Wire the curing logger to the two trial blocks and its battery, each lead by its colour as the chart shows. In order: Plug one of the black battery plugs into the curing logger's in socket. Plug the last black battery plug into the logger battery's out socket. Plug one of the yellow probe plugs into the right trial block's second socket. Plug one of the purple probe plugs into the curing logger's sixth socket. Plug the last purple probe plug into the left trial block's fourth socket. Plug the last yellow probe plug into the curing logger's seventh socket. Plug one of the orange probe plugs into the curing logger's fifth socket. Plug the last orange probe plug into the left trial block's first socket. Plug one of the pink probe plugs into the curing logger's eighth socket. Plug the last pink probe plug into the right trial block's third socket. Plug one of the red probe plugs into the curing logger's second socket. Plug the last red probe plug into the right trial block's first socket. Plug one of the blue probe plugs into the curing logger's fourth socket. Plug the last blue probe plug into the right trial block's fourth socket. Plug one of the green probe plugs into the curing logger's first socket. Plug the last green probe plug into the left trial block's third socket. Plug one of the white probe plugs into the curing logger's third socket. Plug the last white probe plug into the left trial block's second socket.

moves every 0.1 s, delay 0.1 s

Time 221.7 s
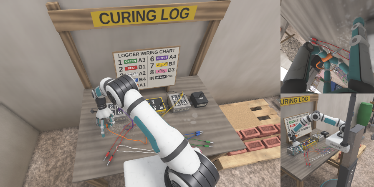C549 R445715359515585449596500527011t500486632i599468641m508511631r492511632l411471645e486593334

R498515515
R499514508
R500507507503500501500
R499498509505500501500
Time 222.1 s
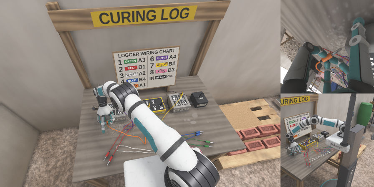C549 R443721367514585448597500526011t500486632i599468641m508511631r492511632l411471645e486606337

R499492508508500502500
R499490506512500504500
R499490506515500504500
R499491506516500504500r501495498
